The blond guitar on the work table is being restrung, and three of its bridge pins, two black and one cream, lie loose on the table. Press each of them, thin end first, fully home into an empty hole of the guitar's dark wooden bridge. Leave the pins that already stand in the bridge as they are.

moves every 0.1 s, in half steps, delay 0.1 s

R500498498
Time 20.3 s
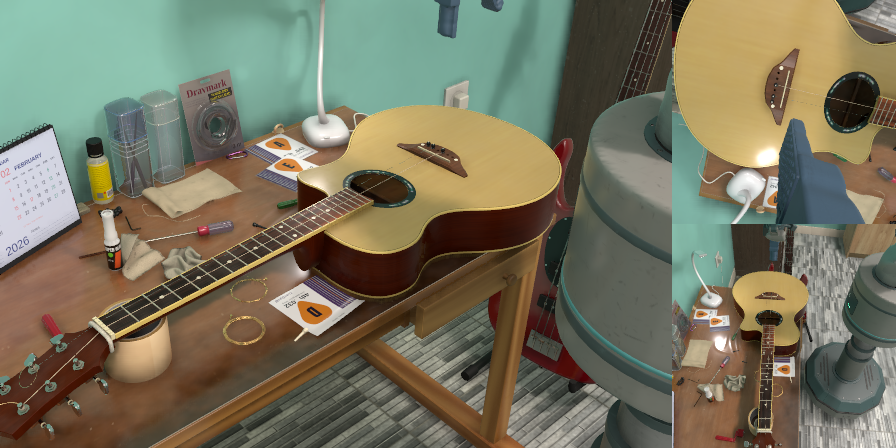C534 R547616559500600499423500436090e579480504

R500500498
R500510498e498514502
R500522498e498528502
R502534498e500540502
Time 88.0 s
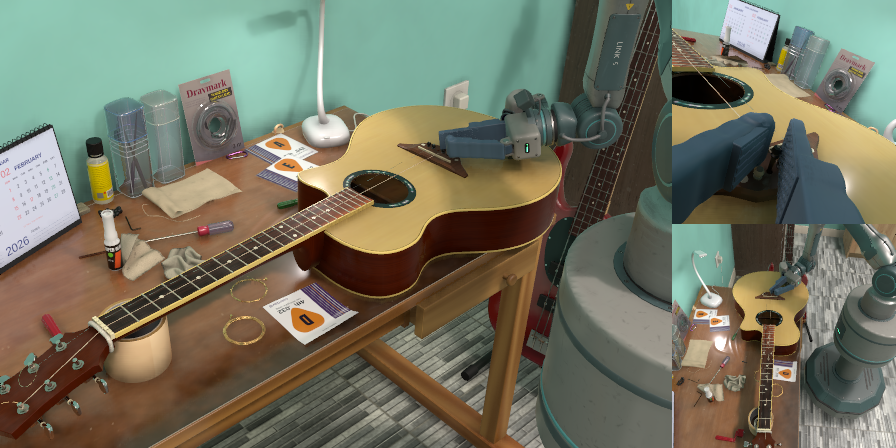C534 R548664561402517502502499600016e611559542

hold
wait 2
R500490498498500494500
R502482500499500488500
R502474498501500484500
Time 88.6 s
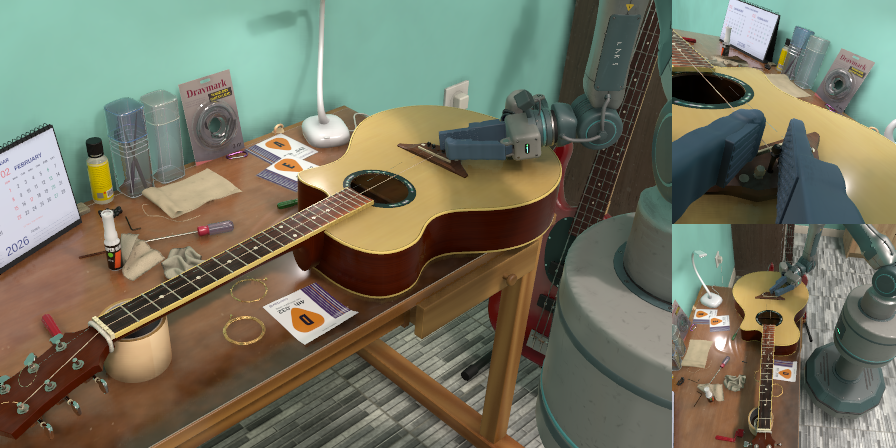C534 R548664561402518502502500600016e611558542

R502474494501500484500
R503482486501500488500
R505494482501500490500
R505506486
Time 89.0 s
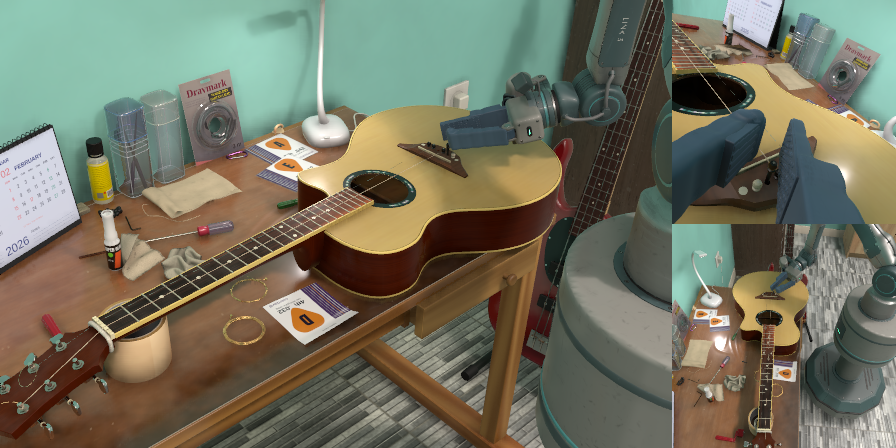C534 R548659560404528502502500600016e610549536

R502512494
R500516498
R500518500
R500518498
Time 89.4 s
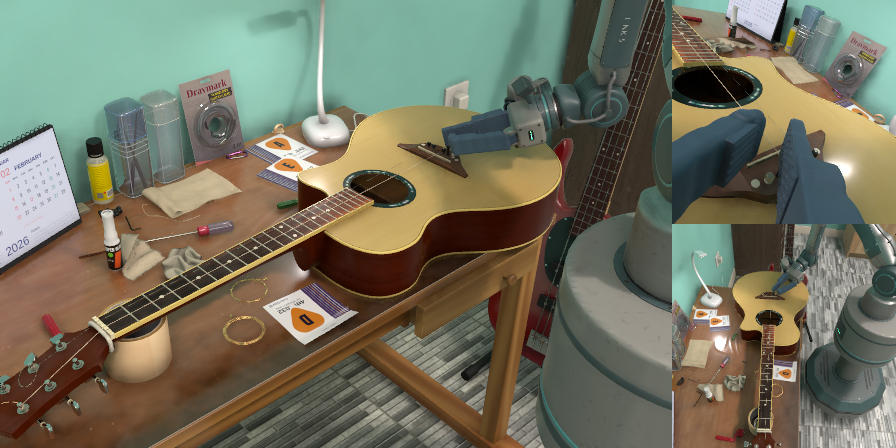C534 R549662559405531502502499600016e610549536

R500516498
R500516498
R498516498
R500514498
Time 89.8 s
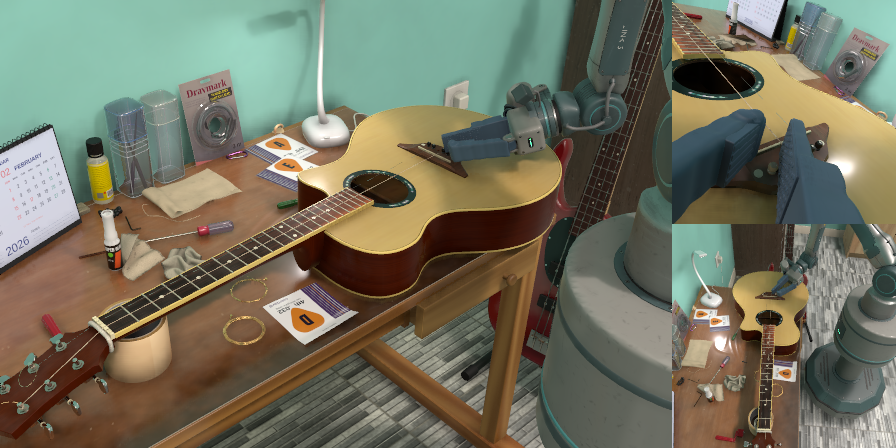C534 R549664559405530502502499600016e611552538

hold
hold
R498496498498500496500
R498478498498500496517
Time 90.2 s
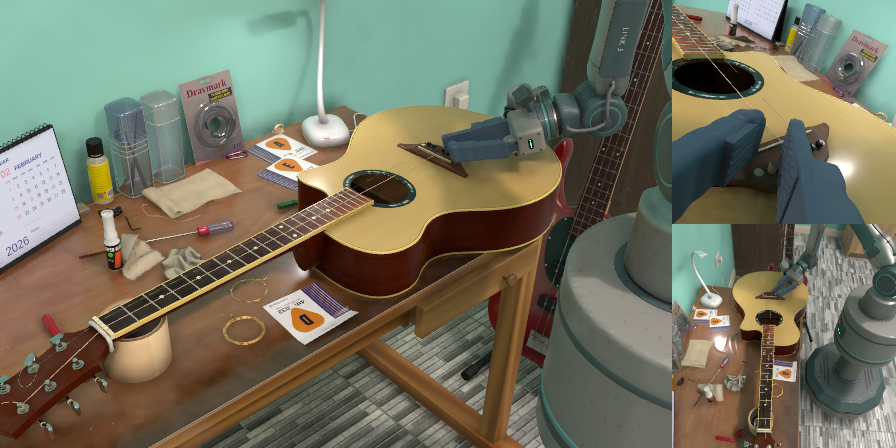C534 R549665559404529502502499600016e611553539

R496450496500498496500
R489432487506492496500
R462434473518474495500
R435450459529454494500
